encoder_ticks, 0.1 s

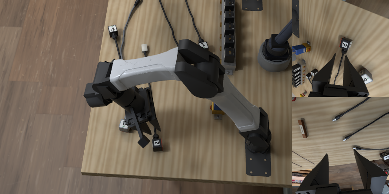R joints 1 26 73 82 90 1, 400 -292 119, -1 0 -100, -1 100 0, 75. L joints 4 34 82 89 83 -75, 358 298 47, -43 -10 -90, 87 20 -45, 28. Camera 272 926 1281, 8 -51 -86, -100 -8 -5
2063,2346,2878,2978,3074,2054,75,2096,2438,2986,3057,2987,1198,28

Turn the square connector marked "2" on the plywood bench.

2063,2346,2878,2978,3074,2054,75,2093,2448,3012,3030,2991,1175,28
